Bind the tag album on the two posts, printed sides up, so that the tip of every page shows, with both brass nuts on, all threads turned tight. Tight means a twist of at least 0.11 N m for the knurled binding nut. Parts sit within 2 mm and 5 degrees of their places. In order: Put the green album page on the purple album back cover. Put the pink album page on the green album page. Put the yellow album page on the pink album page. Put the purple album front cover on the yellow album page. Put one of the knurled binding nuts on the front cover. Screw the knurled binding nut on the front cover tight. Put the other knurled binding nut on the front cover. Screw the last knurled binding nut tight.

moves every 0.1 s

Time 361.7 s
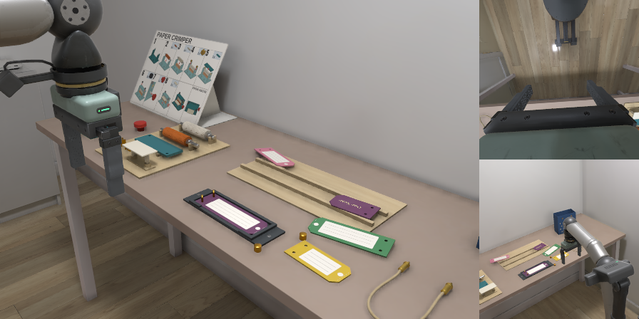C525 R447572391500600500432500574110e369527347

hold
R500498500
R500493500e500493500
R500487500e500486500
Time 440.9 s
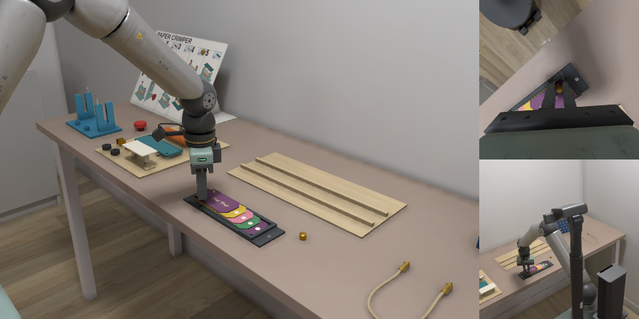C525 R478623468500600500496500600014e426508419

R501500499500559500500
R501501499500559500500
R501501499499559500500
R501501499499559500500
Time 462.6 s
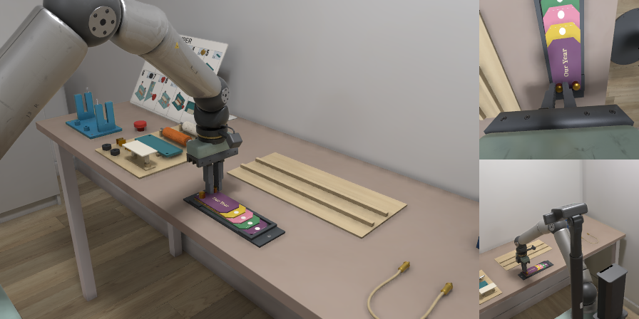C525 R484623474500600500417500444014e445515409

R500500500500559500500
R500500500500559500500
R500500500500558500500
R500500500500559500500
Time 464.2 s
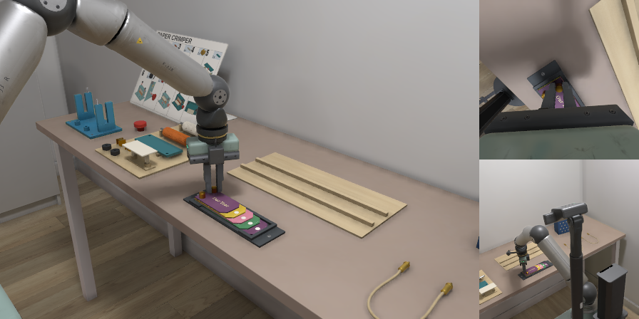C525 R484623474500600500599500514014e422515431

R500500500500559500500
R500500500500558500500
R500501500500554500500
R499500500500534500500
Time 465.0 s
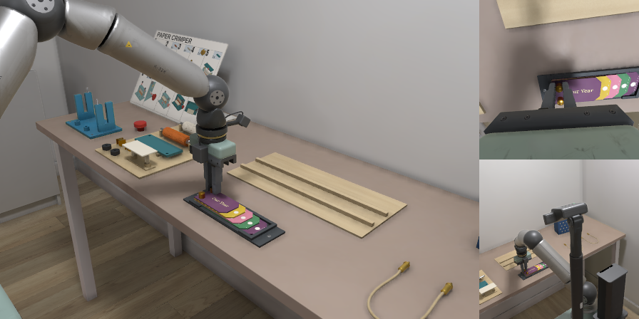C525 R484623474500600500567500426014e415519437

R501500500500500500509
R500500500500495500500
R500500500500475500500
R500500500500453500500
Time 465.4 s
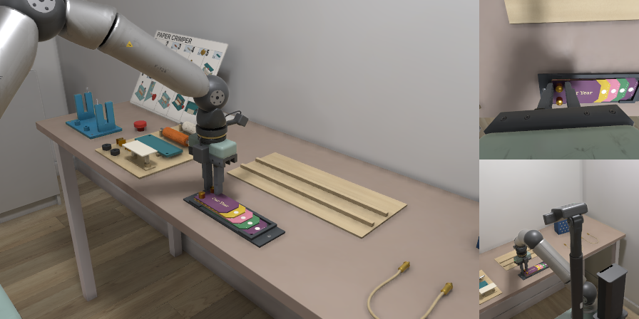C525 R484623474500600500578500438023e416518436

R501500500500443500500
R500500500500441500500
R500500500500441500500
R500499500500441500500
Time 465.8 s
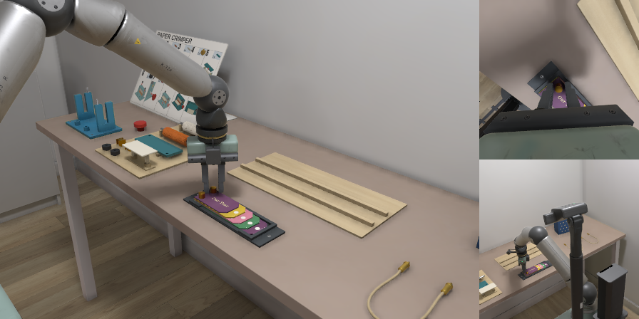C525 R484623474500600500598500521023e422515431

R500500500500442500500
R500500500500442500500
R500500500500441501500
R500500500500441501500
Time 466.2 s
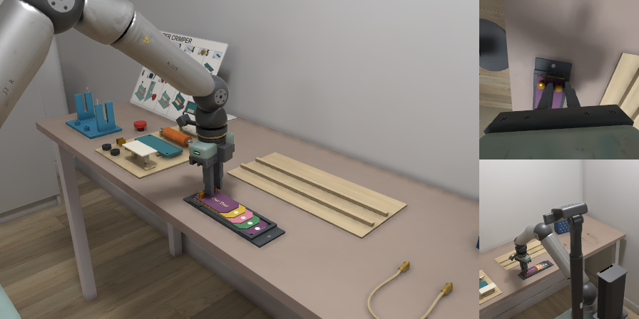C525 R484623474500600500545500589023e428514425

R500500500500441500500
R499500500500441500500
R500500500500442500500
R500500500500442500500
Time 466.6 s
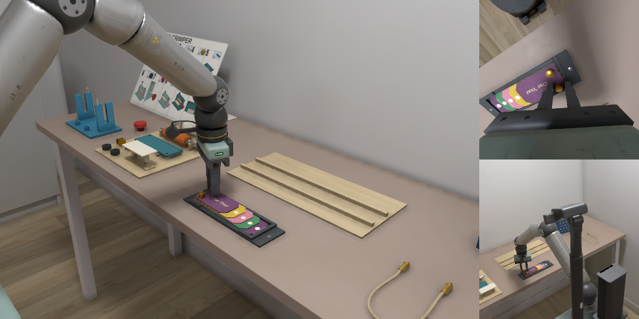C525 R484623474500600500458500591023e433513419

R500500500500441500500
R500500500500441500500
R500500500500442501500
R500500500500442500500
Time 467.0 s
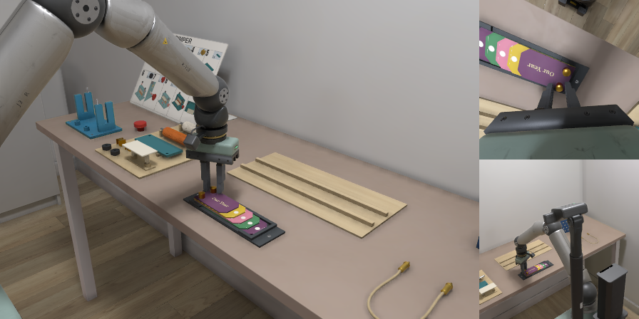C525 R484623474500600500403500524023e439514414

R500500500500441500500
R500500500500441500500
R500500500500441500500
R500500500500442500500
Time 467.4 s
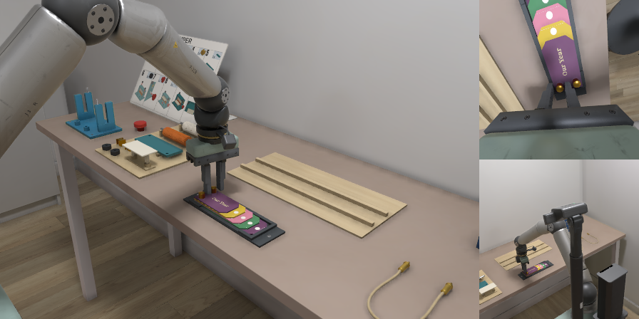C525 R484623474500600500415500448023e445515409

R500500500500442500500
R501500500500441500500e517508485
R500500500500441500500
R500501499500442500500
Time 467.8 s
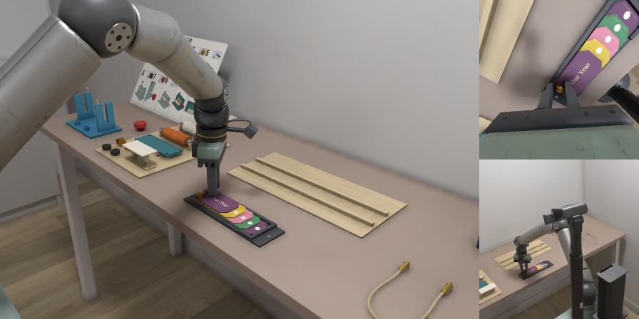C525 R484623474500600500499500400023e452519403

R499501500500446500500
R500500500500453500500
R500500500500468500500
R500500500500483500477
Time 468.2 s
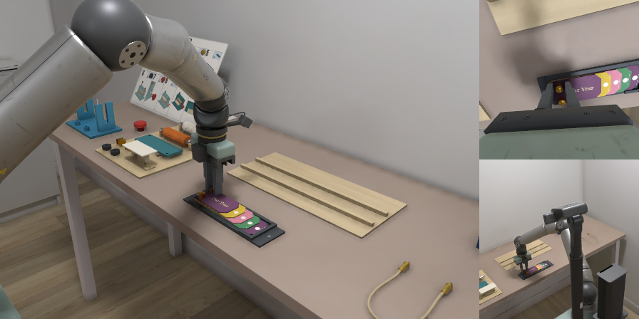C525 R484623474500600500562500422023e457522399

R500500500500493500500
R500500500
hold
R500500500500504500500
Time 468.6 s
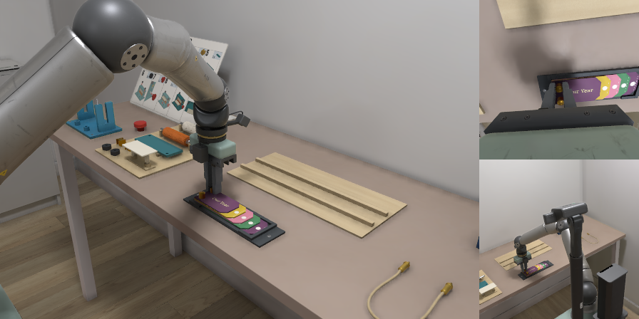C525 R484623474500600500567500426014e457522399

R500500500500525500500
R500500500500547500500
R500500500500557500500
R500500500500559500500
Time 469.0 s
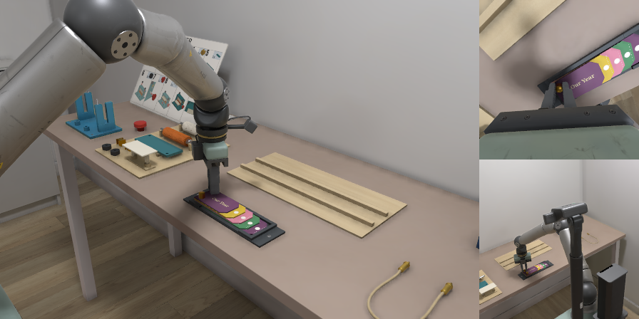C525 R484623474500600500514500401014e453519402

R500500500500559500500
R500500501501558500500
R500500500500558500500
R499501500500559500500
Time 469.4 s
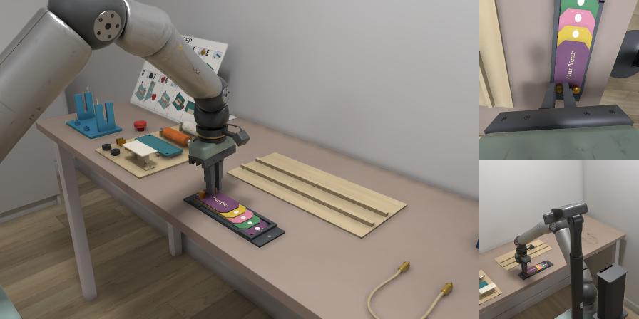C525 R484623474500600500440500420014e447516408

R500500500500559500500
R500500500500558500500
R500500501500558500500
R500500501500559500500
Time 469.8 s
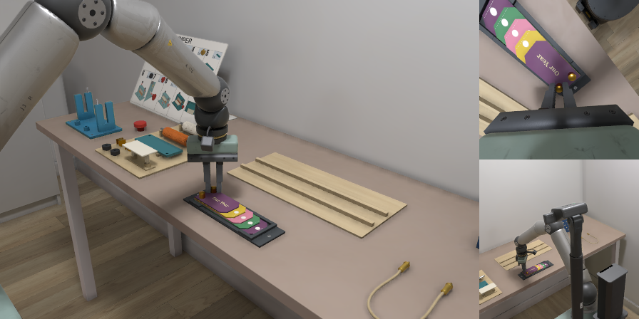C525 R484623474500600500400500497014e440514413

R500500500500559500500
R500500500500558500500
R500500500500559500500
R500500500500559500500
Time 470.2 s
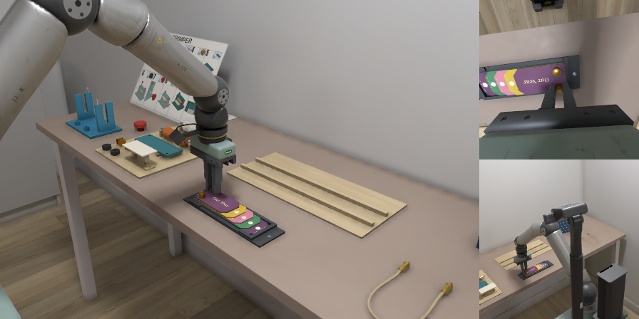C525 R484623474500600500444500583014e434513418

R500500500500559500500
R500501500499558500500
R500501500499558500500
R500501500500559500500
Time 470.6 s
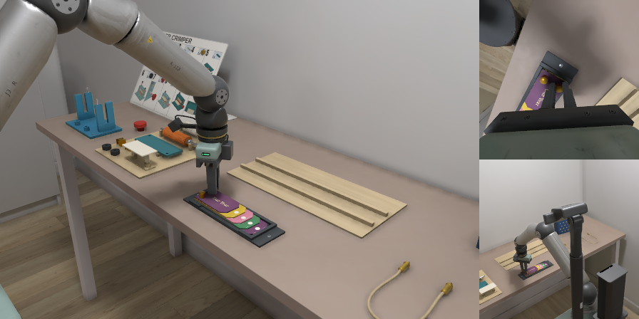C525 R484623474500600500530500595014e428513424

R500501500500559500500
R500501500500559500500e490503510
R500501500500559500500
R500501499500558500500
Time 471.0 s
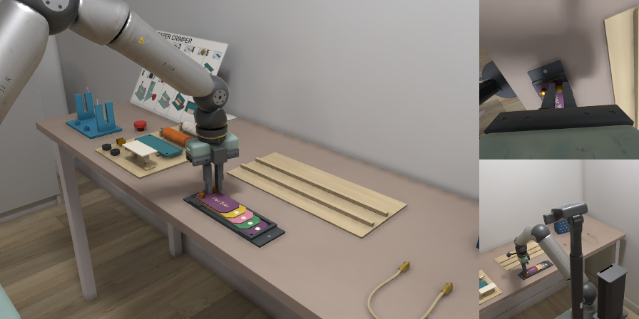C525 R484623474500600500589500546014e423515429

R500501500500558500500
R500501500500559501500
R500501500500559500500
R500501500500554500500
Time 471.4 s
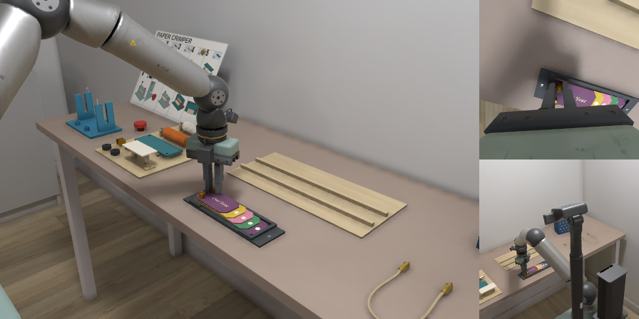C525 R484623474500600500586500449014e417517435

R500501500500534500500
hold
hold
hold
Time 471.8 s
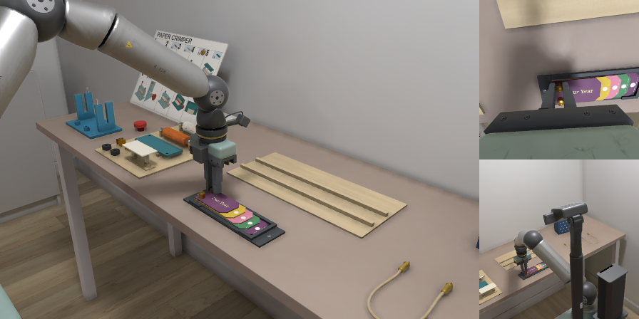C525 R484623474500600500567500426014e415519437

R500500500500500500510
R500500500500500500509
hold
hold
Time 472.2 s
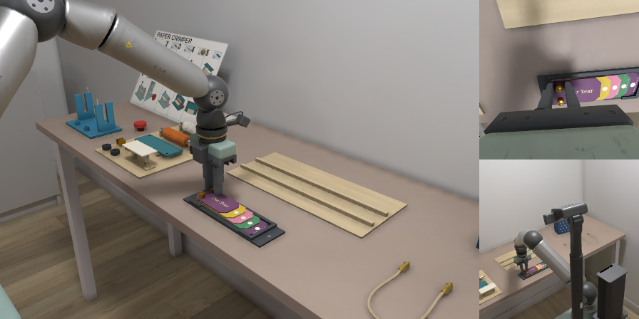C525 R484623474500600500567500426023e415519437

R500500500500487500500
R500500500500463500500
R500500499500446500500
R500500500500442501500
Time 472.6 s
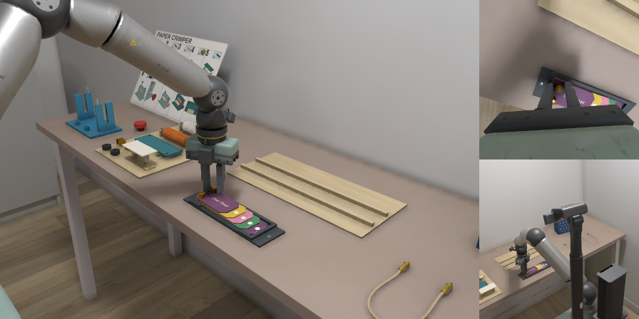C525 R484623474500600500594500466023e418517434

R500500500500442500500
R500500500500441500500
R500499500500441500500
R501500500500441500500
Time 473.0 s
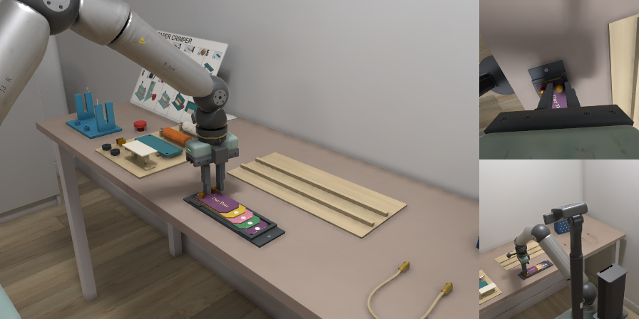C525 R484623474500600500579500561023e424514428

R500500500500441500500
R499500500500442501500
R500500500500442501500
R500500500500441500500
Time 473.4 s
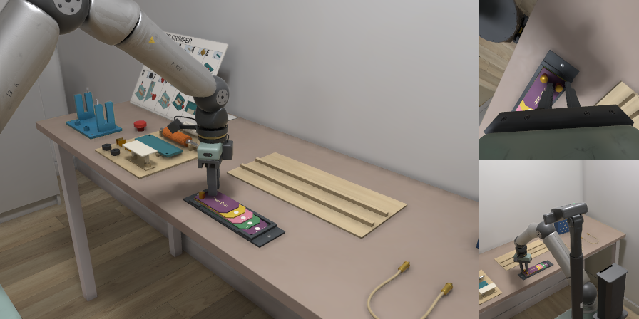C525 R484623474500600500502500600023e430513423

R500500500500441500500
R500500500500442500500
R500500500500442500500
R500500500500441500500
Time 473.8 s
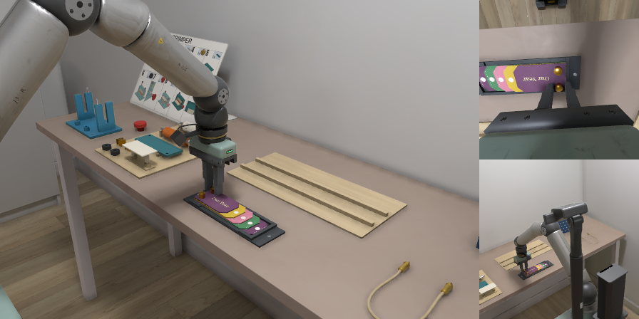C525 R484623474500600500423500563023e436513417

R500501500500441500500
R500500500500441500500
R500500500500442500500
R500500500500442500500
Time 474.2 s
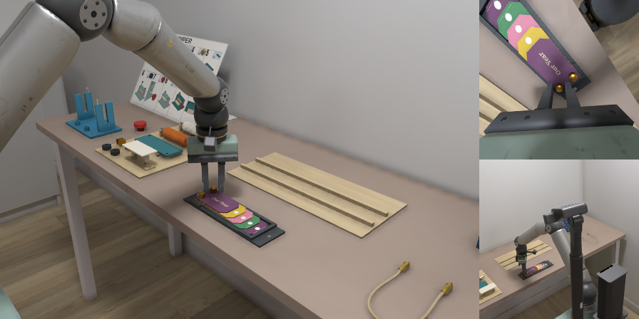C525 R484623474500600500402500479023e442514412

R500500500500441500500
R500500500500441500500
R500500500500441500500
R500500500500442500500
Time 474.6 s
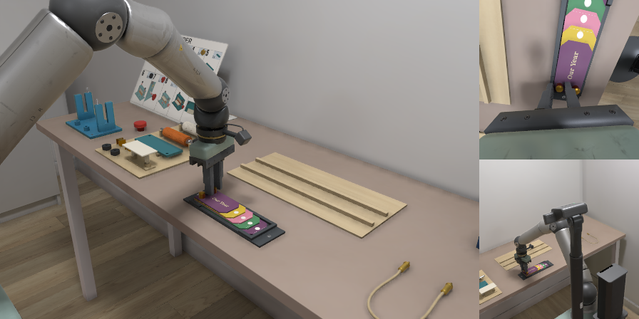C525 R484623474500600500456500410023e448516406

R500500500500442500500
R500501500500441500500
R500500500500444500500e517510486
R500500500500448500500
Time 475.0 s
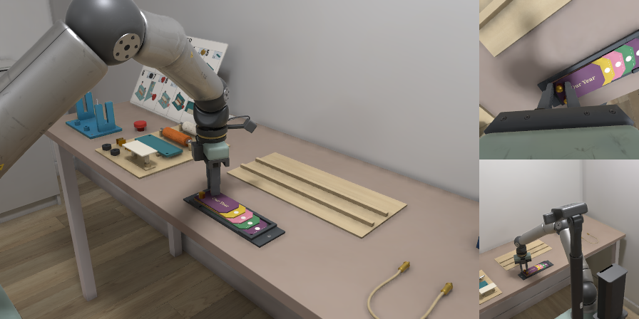C525 R484623474500600500540500408023e455520401

R500500500500460500500
R500500500500476500500
R500500500500489500477
hold
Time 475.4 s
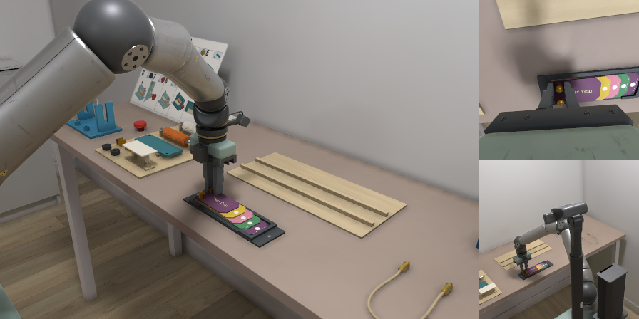C525 R484623474500600500567500426020e458523398

hold
R500500500500500500500
R500500500500513500500
R500501500500537500500
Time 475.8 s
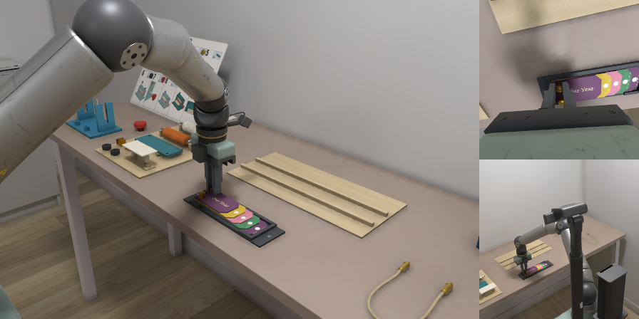C525 R484623474500600500554500416014e457522399

R500501500500553500500
R500501500500558500500
R499501500500559500500
R499501500500559500500
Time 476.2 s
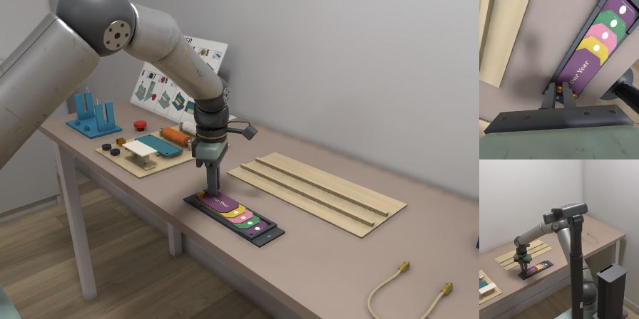C525 R484623474500600500481500402014e451518404

R500501500500559500500
R500501500500559500500
R500501500500558500500
R500501501500558500500
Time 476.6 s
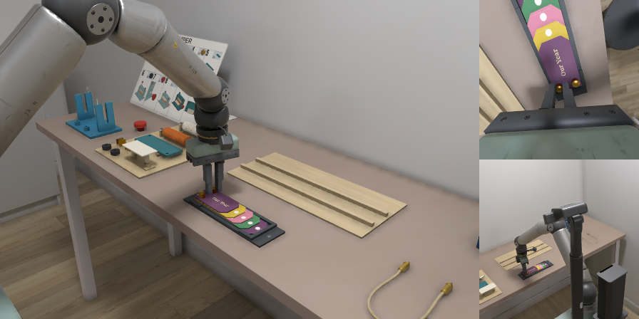C525 R484623474500600500407500464014e445515409

R500501501500559500500
R500501500500559500500
R500501500500559500500
R500501500500559500500
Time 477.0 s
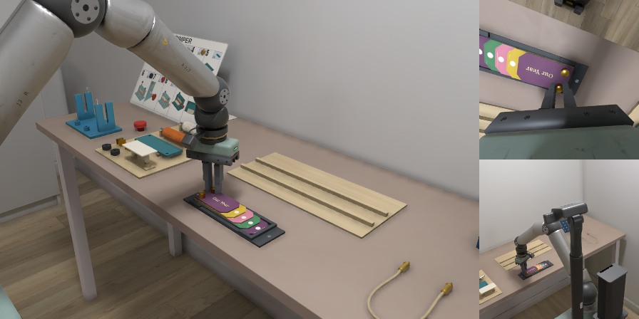C525 R484623474500600500414500551014e438513415

R500501500500558500500
R500501500500558500500
R500501500500559500500
R500501500500559500500
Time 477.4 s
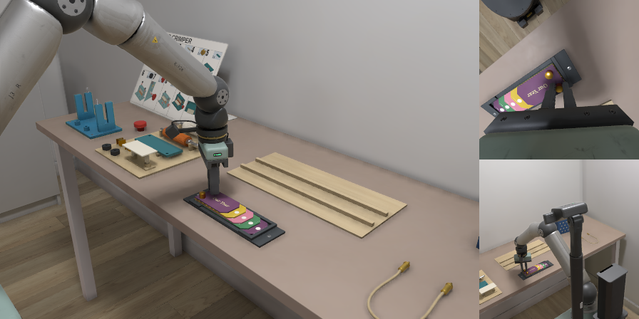C525 R484623474500600500486500599014e432513421

R500501500500558500500
R500501500500558500500
R500501500500559500500
R500501500500559500500
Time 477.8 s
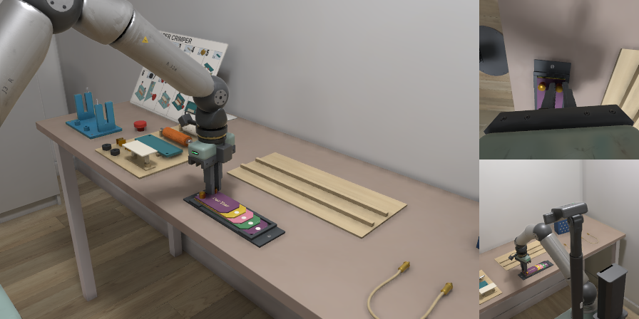C525 R484623474500600500569500573014e426514426

R500501500500559500500
R500501500500559500500
R500501500500558500500
R500501500500558500500
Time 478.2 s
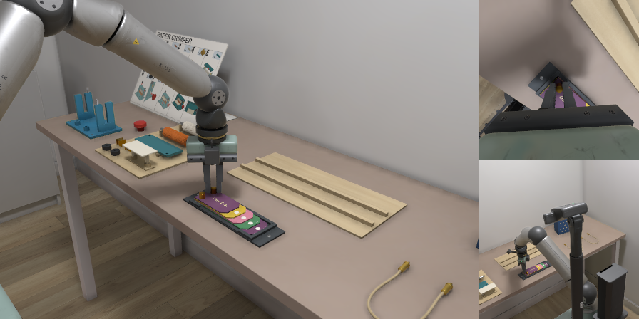C525 R484623474500600500600500492014e420516432

R500501500500555500500e491506510
R500501500500548500500
R500501500500541500500
R500501500500536501500
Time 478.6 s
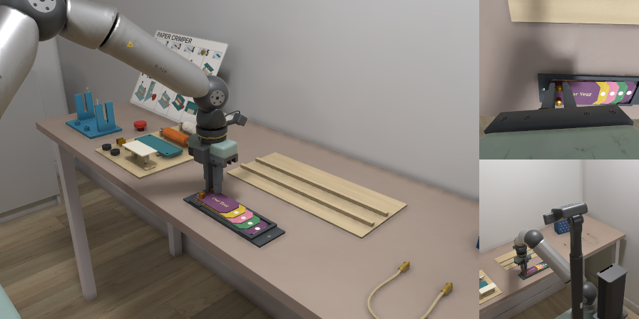C525 R484623474500600500571500430014e416518436

R500501500500532501500e488510514
R499501500500527500500e482514519
R499501500500519500500e485513516
hold
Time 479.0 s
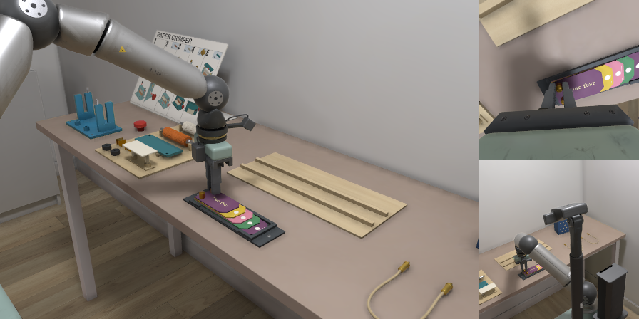C525 R484623474500600500544500410013e410523443

hold
hold
R500501500500501500510
R500501500500501500509
hold
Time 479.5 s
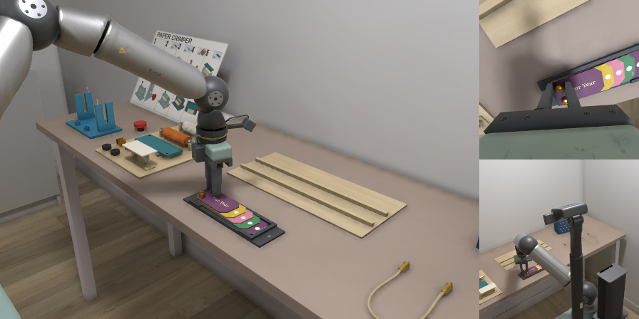C525 R484623474500600500543500410023e410523443

hold
hold
hold
R500495500
R500488500e495497500
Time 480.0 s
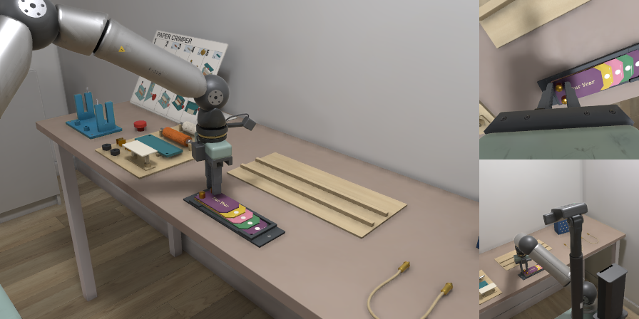C525 R484622474500600500543500410022e410523443

R499478500e491495499
R499472500499500500518e490494498
R500470500e491494497
R500474500e493495498
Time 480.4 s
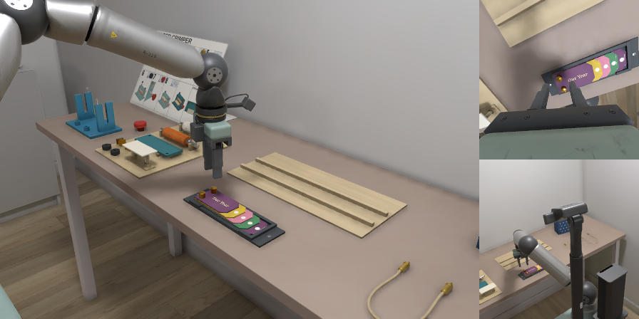C525 R484610474500600500543500410040e406520442

R500482500e495497499
R500490500e498499499
R501496500e499500499
hold
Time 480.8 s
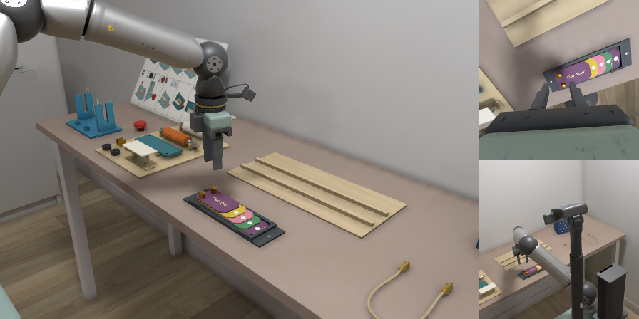C525 R484606474500600500543500410040e404520442

R500500500
hold
hold
hold
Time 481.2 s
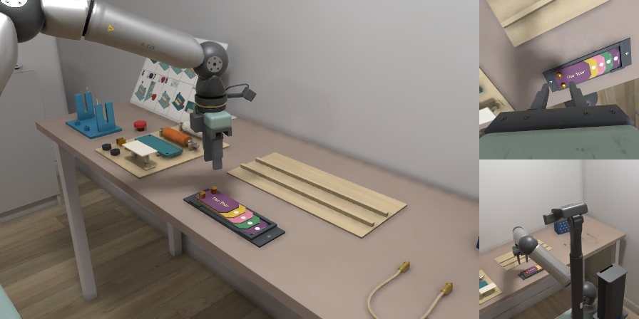C525 R484606474500600500543500410040e404520442

hold
hold
hold
hold
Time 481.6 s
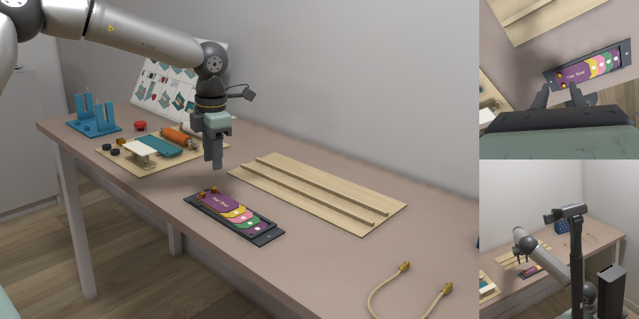C525 R484606474500600500543500410040e404520442

done
